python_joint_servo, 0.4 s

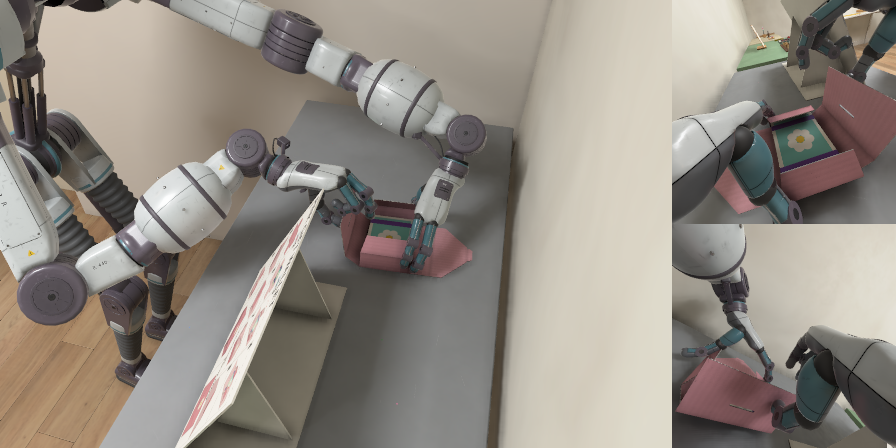R joints 43 23 -46 114 -29 -72 60, 731 -50 117, 58 -8 -81, 80 -10 59, 39, tips 22 17 145, 22 99 146, 8 54 93. L joints 87 8 -69 25 107 -81 -69, 835 32 16, -35 -5 -94, -13 99 -1, 119, tips 21 45 130, 30 -160 130, 6 -159 132. Torso joints 499. Base. Camera 956 -832 886, -23 68 -69, 95 30 -2
right.servo_j([0.742, 0.402, -0.798, 1.997, -0.501, -1.250, 1.050])
right.gripper.move(0.039)
right.move_thumb(0.022, 0.017, 0.145)
right.move_index(0.022, 0.099, 0.146)
right.move_middle(0.008, 0.054, 0.093)
left.servo_j([1.527, 0.137, -1.201, 0.428, 1.869, -1.419, -1.199])
left.gripper.move(0.119)
left.move_thumb(0.021, 0.045, 0.130)
left.move_index(0.030, -0.160, 0.130)
left.move_middle(0.006, -0.159, 0.132)
torso.move(0.499)
base.move(0.000, 0.000, 0.000)

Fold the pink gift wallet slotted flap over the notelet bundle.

right.move_middle(0.009, 0.054, 0.093)
left.servo_j([1.533, 0.130, -1.200, 0.432, 1.863, -1.413, -1.184])
left.move_thumb(0.021, 0.036, 0.138)
left.move_index(0.031, -0.160, 0.131)
left.move_middle(0.006, -0.151, 0.141)
